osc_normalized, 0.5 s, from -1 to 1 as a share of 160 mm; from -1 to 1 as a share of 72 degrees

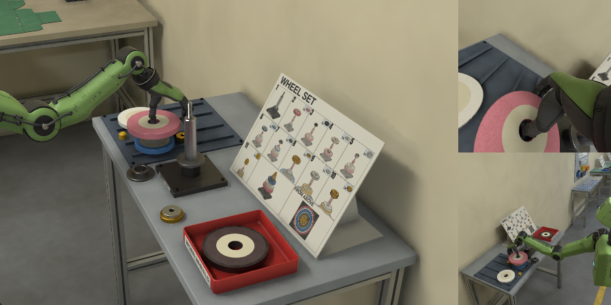R 703 -320 83, -3 1 -100, 91 -41 -3, 73, tips 14 3 124, 21 91 125, 4 91 125, -13 88 122. Base. Camera -304 -1609 930, 60 62 -50, 73 -69 2

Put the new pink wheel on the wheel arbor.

[0.000, -0.001, 0.049, 0.000, 0.000, 0.000, -0.42, 0.003, 0.006, -0.001, 0.000, -0.014, 0.000, 0.000, -0.011, 0.000, 0.000, 0.000, 0.000, 0.000, 0.000, 0.000]
